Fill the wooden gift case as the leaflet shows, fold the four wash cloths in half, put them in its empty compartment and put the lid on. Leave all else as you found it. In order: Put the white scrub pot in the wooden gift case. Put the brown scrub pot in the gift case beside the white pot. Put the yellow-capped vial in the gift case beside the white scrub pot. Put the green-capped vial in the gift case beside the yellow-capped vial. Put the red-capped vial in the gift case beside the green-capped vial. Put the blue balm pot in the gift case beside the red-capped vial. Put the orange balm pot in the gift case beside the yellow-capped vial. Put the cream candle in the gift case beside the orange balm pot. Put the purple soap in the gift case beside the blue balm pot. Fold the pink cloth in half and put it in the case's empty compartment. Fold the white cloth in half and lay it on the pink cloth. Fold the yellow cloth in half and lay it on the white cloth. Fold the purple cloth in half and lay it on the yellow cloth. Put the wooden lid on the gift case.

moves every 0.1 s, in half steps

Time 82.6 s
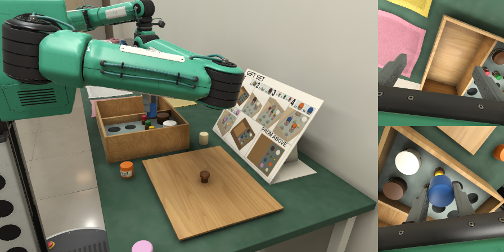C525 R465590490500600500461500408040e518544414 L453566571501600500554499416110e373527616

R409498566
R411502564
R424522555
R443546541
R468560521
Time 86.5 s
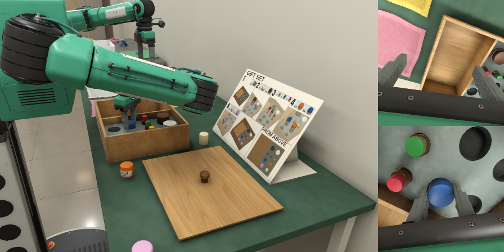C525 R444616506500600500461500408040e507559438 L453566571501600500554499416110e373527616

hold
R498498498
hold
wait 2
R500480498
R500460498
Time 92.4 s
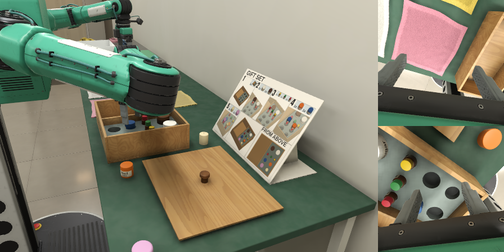C525 R452597479500600501461501408066e483541392 L423566600501600500554499416110e344527645

R524498474 B493517500
R524498472 B493516500
R524500472 B493516500
R526500472 B493516500
R524500474 B493516500
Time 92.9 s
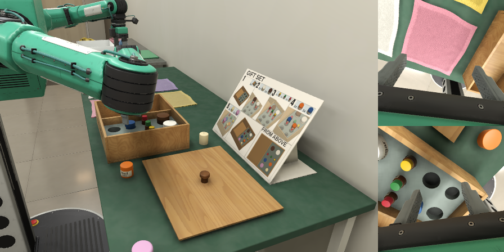C525 R452597479500600501461501408066e472539389 L416566607501600500554499416110e337527652

R524498474 B493516500
R524498476 B493516500
R524498474 B493516500
R522500476 B493515500
R522500476 B493515500
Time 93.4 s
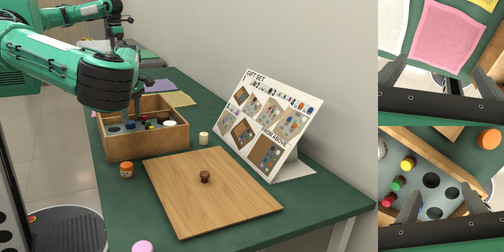C525 R451597479500600501461501408066e461537387 L410566613501600500554499416110e331527658

R522500476 B494515500
R520498476 B494515500
R520498478 B494514500
R518498478 B494513500
R518498478 B495512500
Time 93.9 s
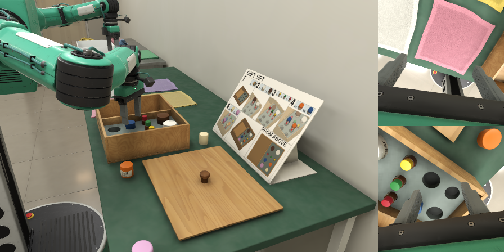C525 R451597479500600501461501408066e451536387 L404566619501600500554499416110e325527663

R518500480 B495512500
R517500482 B495512500
R515498483 B495511500
R515498483 B495510500
R515498483 B496510500
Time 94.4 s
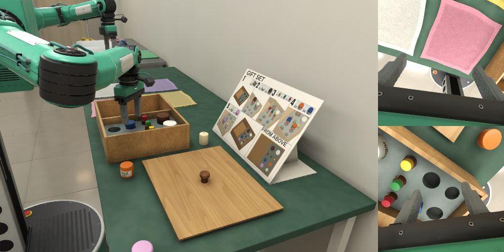C525 R451597480500600501461501408066e443535387 L399566623501600500554499416110e320527668

R513500483 B496510500
R511500487 B496509500
R511500489 B496508500
R509498487 B497507500
R509498487 B497506500
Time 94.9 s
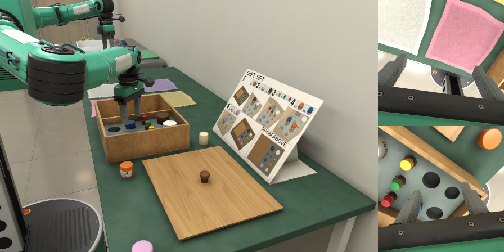C525 R451597480500600501461501408066e437534388 L396566626501600500554499416110e317527671

R509498489 B498506500
R507498491 B498505500
R505498494 B498504500
R503498494 B498503500
R501498494 B499503500
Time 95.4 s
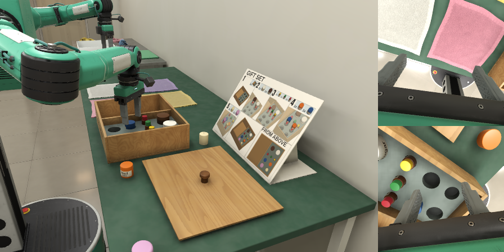C525 R451597480500600501461501408066e434534388 L394566628501600500554499416110e315527673

R502500496
B500501500
hold
hold
R498498498
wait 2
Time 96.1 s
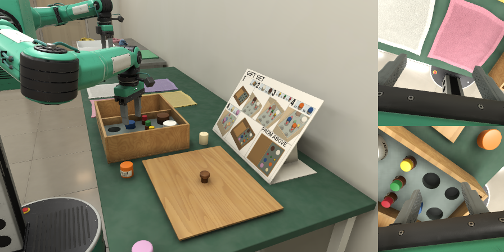C525 R451597480500600501461501408066e433534389 L394566628501600500554499416110e314527674

R498498496
R499500486
R497500470500500500497
R498502454
R499502444
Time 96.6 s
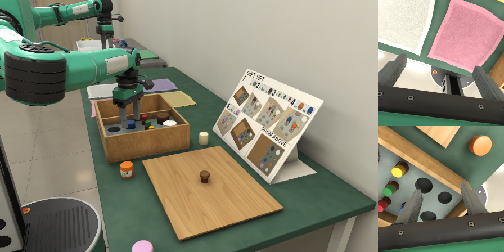C525 R451598473499600501461501408063e429533384 L394566628501600500554499416110e314527674

R498504434
R498504426
R499506422498500498500
R500510426
R498526432
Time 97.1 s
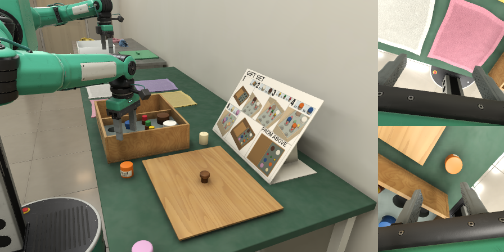C525 R452600454500600501461501408063e414529372 L394566628501600500554499416110e314527674

R497542442498500500497
R496558458
R498566476
R499566490
R498564496
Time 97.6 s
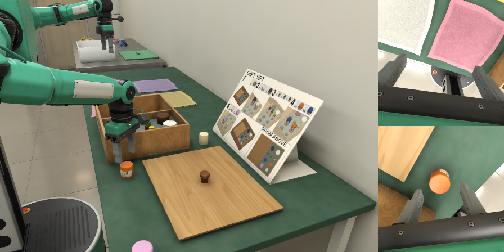C525 R452616447500600500461500408060e409530370 L394566628501600500554499416110e315527674

R496554500
R496546500
R498532500
R498524500
R498512500
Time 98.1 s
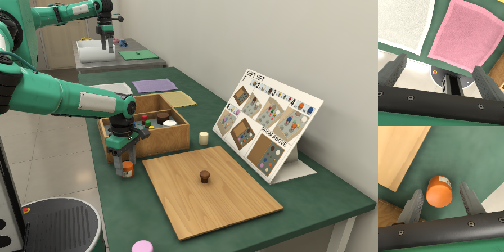C525 R451626447500600500461500408060e412533372 L394566628501600500554499416110e315527674

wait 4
R498498502
hold
hold
R498498500
hold
hold
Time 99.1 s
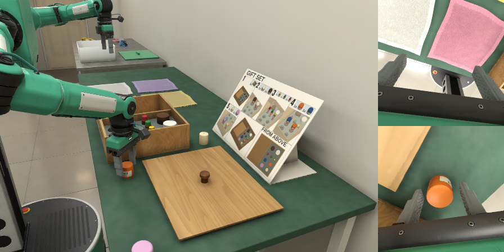C525 R451626447500600500461500408060e413533372 L394566628501600500554499416110e315527674

R498498500500500500460
R498498500500500500460
R498498500500500500460
R498498500500500500490
R498498500500500500490
R498498500500500500490
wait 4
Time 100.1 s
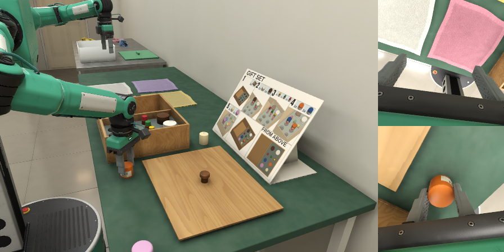C525 R451626447500600500461500408040e413533372 L394566628501600500554499416110e315527674

R498480498
R498460498
R498438500
R500422502
R500408500
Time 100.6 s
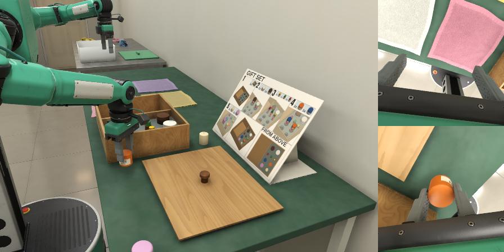C525 R451613447500600500461500408040e410530370 L394566628501600500554499416110e315527674

R500402502
R497404516
R497412536
R499436562500500500500
R499464584e576512544
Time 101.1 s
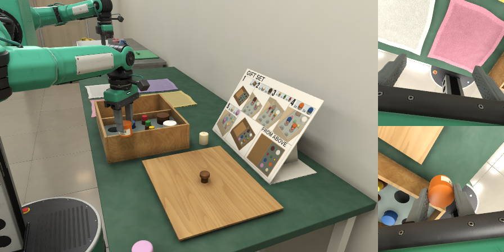C525 R451592456500600500461500408040e411528371 L394566628501600500554499416110e315527674

R499486598e592512560
R499494602
R495500601502500500500
R494508597
R497530577
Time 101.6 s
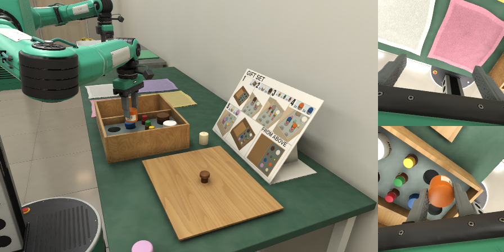C525 R451592482500600500461500408040e434533388 L394566628501600500554499416110e315527674

R497552554
R498560526
R499558506
R498546498
R498532498
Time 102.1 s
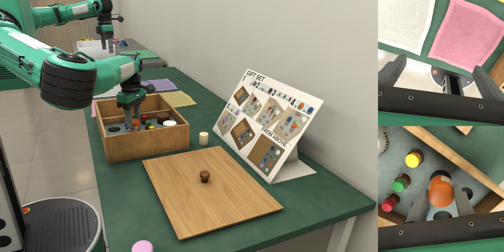C525 R451606487500600500461500408040e439539396 L394566628501600500554499416110e314527674

R498518498
hold
hold
hold
R498500500
R500504500
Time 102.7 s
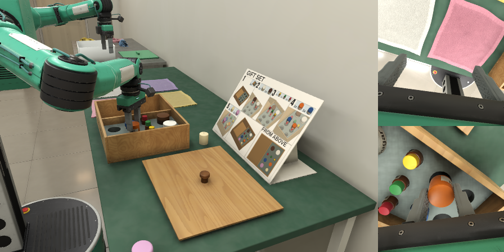C525 R451608487500600500461500408040e439540396 L394566628501600500554499416110e314527674

R500506500
R498508500
R498508500
R498508500
R498508498
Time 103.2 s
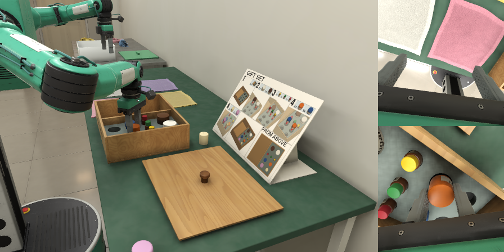C525 R451611487500600500461500408040e439541396 L394566628501600500554499416110e314527674

R498510498
R500510498
R498510500e505498506
R498510498
R498510498
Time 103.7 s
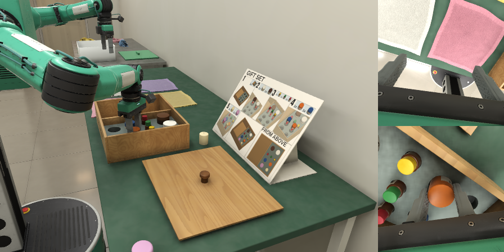C525 R451614487500600500461500408040e439542397 L394566628501600500554499416110e314527674

R498510498
R498508500
hold
R500502498
R500502498
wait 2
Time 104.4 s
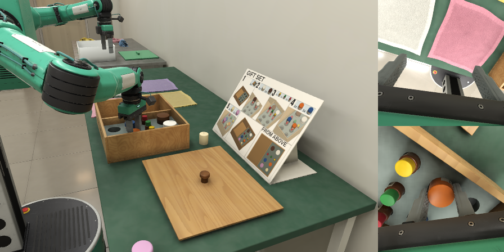C525 R451616487500600500461500408040e439542397 L394566628501600500554499416110e314527674

R498502498500500500511
hold
hold
hold
hold
hold
